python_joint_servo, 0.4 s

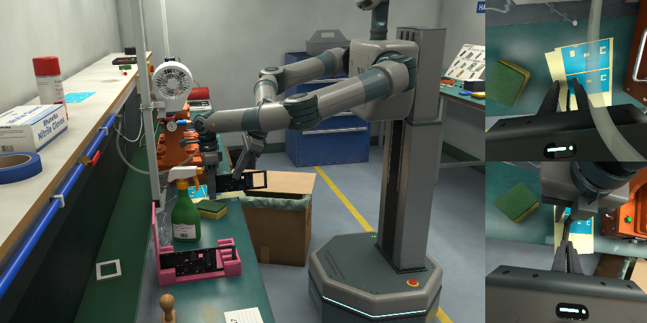R joints 83 -21 -97 60 61 -90 81, 642 227 77, 41 -18 -89, -1 -98 20, 5. L joints 80 28 -93 67 86 -80 44, 733 228 13, -1 -1 -100, 8 -100 1, 34. Torso joints 631. Base. Camera 784 1659 632, -11 -94 -33, -99 13 -3
right.servo_j([1.451, -0.374, -1.698, 1.041, 1.069, -1.577, 1.420])
right.gripper.move(0.005)
left.servo_j([1.398, 0.491, -1.616, 1.162, 1.494, -1.398, 0.761])
left.gripper.move(0.034)
torso.move(0.631)
base.move(0.000, 0.000, 0.000)

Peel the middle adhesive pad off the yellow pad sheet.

right.servo_j([1.452, -0.317, -1.690, 1.166, 1.052, -1.556, 1.450])
right.gripper.move(0.000)
left.servo_j([1.401, 0.494, -1.608, 1.161, 1.507, -1.411, 0.751])
